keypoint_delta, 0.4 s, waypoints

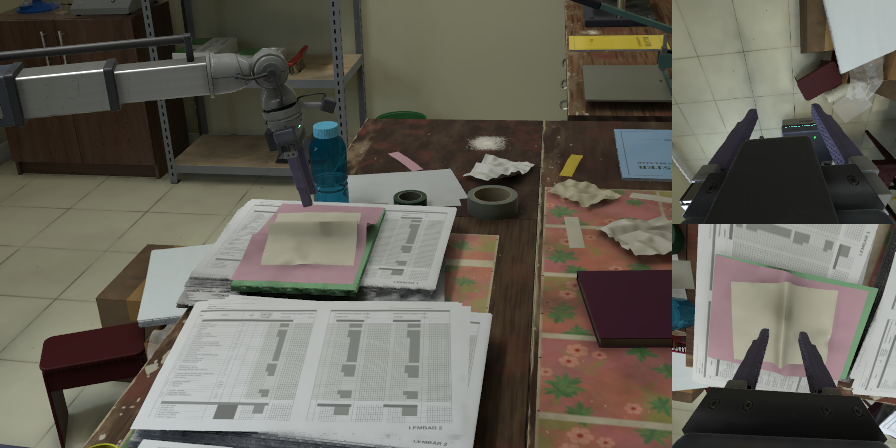R -89 591 1401, 20 98 -2, -11 0 -99, 44. L -955 596 2111, 0 100 0, 97 0 -23, 80. Camera 744, -3 42 91, 100 7 0

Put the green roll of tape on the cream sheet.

R500495500500500500500500500 L500495500500500500500500500
